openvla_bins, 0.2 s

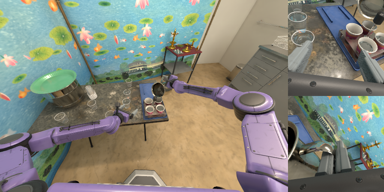R 167 -154 791, -36 -48 80, 28 -87 -39, 8. L -101 91 691, 38 -31 87, 91 31 -29, 94. Base. Head 2 47. Camera 718, 0 -68 -73

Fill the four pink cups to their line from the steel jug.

112 126 130 129 118 118 0 128 128 128 128 128 128 255 128 128 128 128 128
